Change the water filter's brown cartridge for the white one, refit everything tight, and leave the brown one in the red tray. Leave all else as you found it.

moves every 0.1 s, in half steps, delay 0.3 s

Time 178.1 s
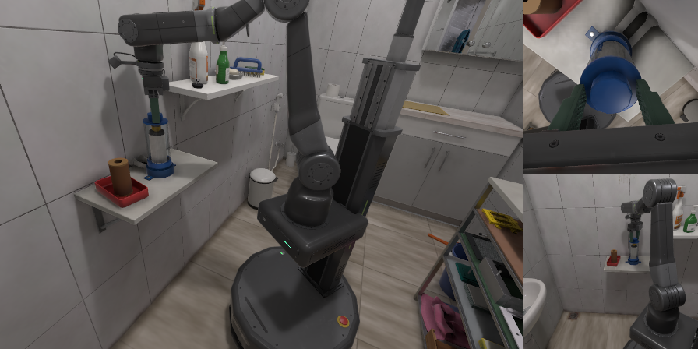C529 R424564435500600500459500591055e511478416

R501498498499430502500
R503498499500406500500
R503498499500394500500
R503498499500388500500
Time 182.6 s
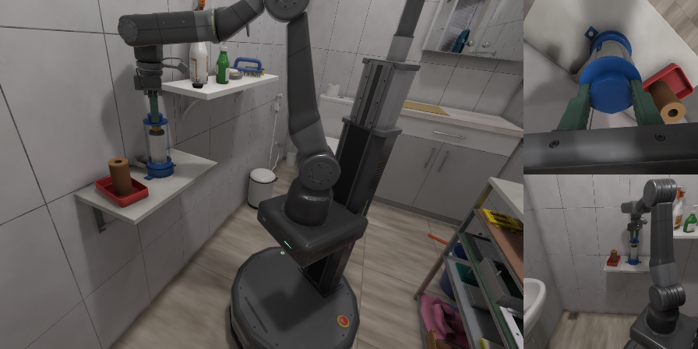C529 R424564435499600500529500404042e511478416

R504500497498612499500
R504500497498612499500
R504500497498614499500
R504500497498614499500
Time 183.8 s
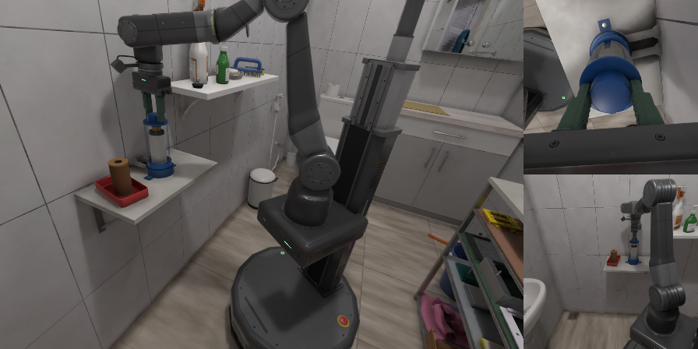C529 R424564435500600501420500560042e511478416

hold
hold
hold
R503498499
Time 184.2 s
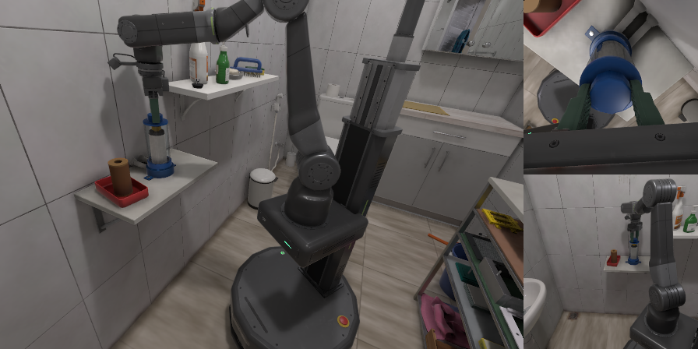C529 R424564435500600500459500591045e511479416

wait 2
R503500499500466500500
R503500499500430500500
R503498499500406500500
R503498499500394500500
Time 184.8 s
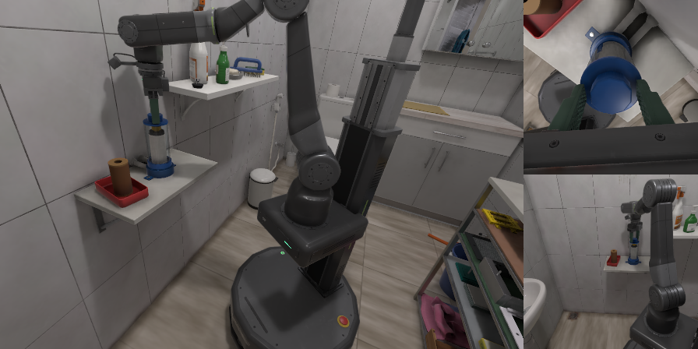C529 R424564435500600500458500591055e511478416

R503498499500388500500
R502498501500388500500
R502498501500388500500
R503500499500386500500
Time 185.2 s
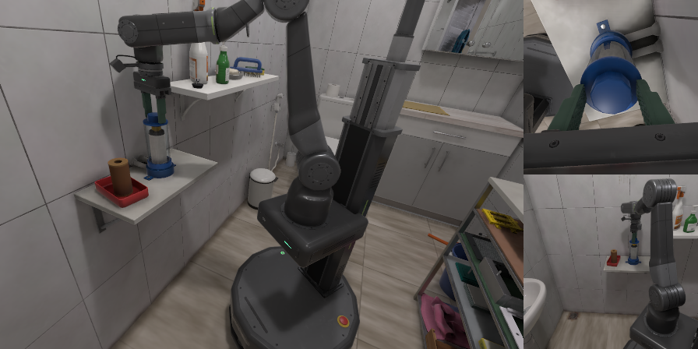C529 R424564435500600500413500549055e511478416

R501500498500386500500
R501498498500386500500
R503498499499386502500
R503498499499386502500
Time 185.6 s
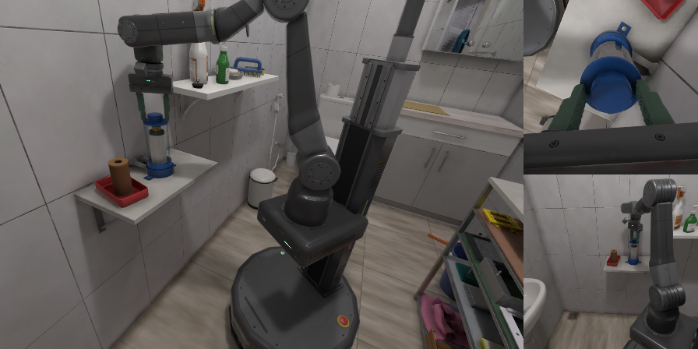C529 R424564435500600500405500468055e511478416

R503498499500388500500
R503498499500388500500
R503498499500386500500
R502498501502386501500
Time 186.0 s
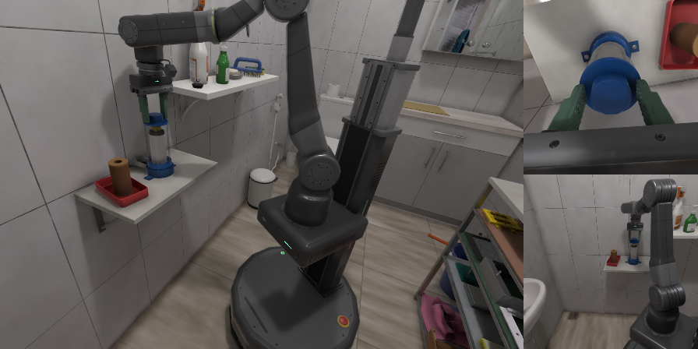C529 R424564435499600500461499408055e511478416

R503500499502386501500
R503498499500386500500
R503498499500386500500
R501498498499388502500
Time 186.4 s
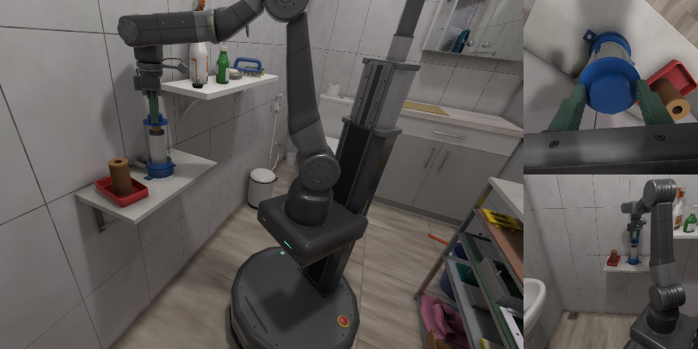C529 R424564435500600500542500409055e511478416

R501498498499388502500
R502498501500388500500
R502500501500398500500
R503500499500416500500
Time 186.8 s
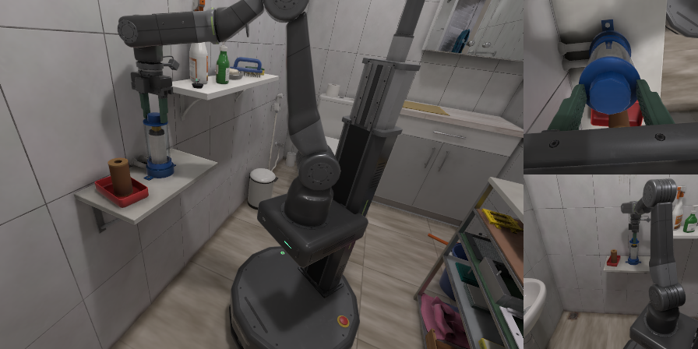C529 R424564435500600500595500470055e511478416

R503498499502450501500
hold
R503498499499498502500
R503498499499502502476
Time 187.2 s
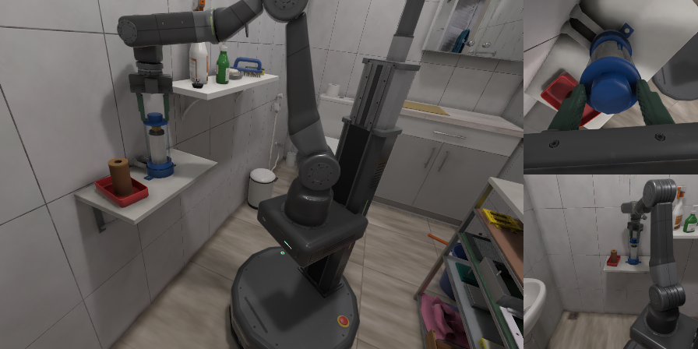C529 R424564435500600500591500542055e510479416

hold
R503498499500500500500
hold
hold
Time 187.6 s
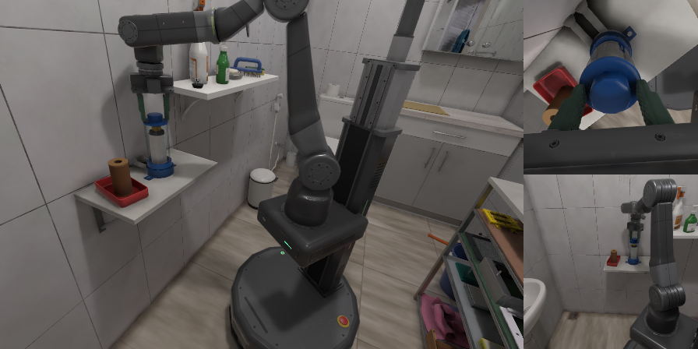C529 R424564435500600500587500549055e511478416

R503500499
hold
hold
R503500499500528500500
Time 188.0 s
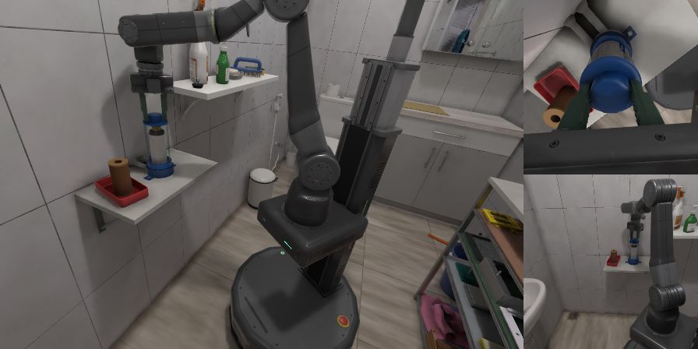C529 R424564435499600500587501549042e511478416

R503500499500558500500
R503500499500584500500
R503500499501600498500
R503500499499610497500
R503500499498612499500
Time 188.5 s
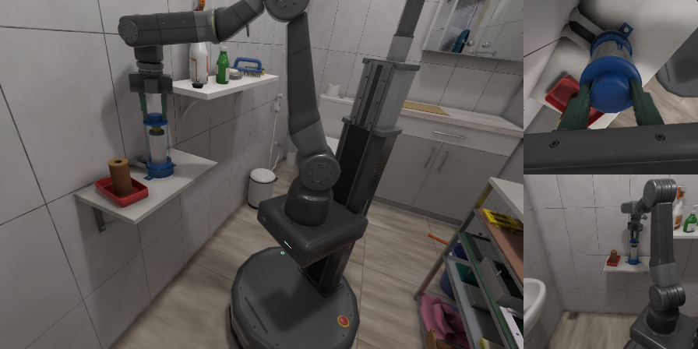C529 R424564435499600500597501523042e511478416

R503500499498610499500
R503500499498610499500
R503500499498612499500
R503500499498612499500
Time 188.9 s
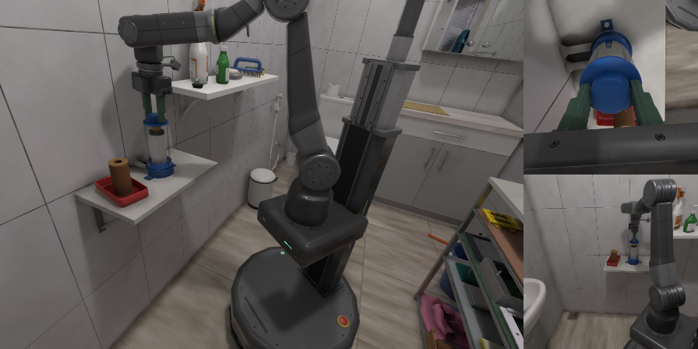C529 R424564435499600500584501446042e511478416

R503500499498612499500
R503500499498612499500
R503500499498612499500
R504500497498610499500
